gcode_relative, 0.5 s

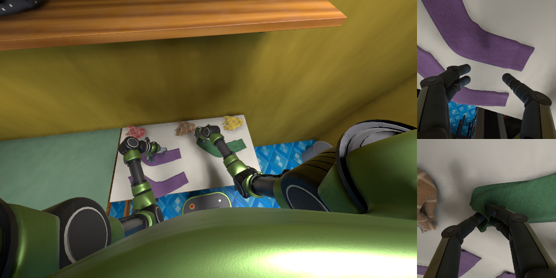R 553 -41 35, 8 8 -99, -71 -69 -11, 0, tips 0 -9 146, 12 5 147, -12 6 147. L 451 240 112, 0 0 -100, 27 -96 0, 56, tips 0 37 145, 12 -36 146, -12 -36 146. Base. Head -11 63. Camera 95 -12 945, 44 -9 -89, -19 -98 0

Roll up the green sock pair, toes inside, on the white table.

T1 G91 G1 X-1.2 Y-1.0 Z5.5 A2.6 B-2.9 C0.0 S0.0
T2 G91 G1 X0.0 Y0.0 Z0.0 A0.0 B0.0 C0.0 S56.4
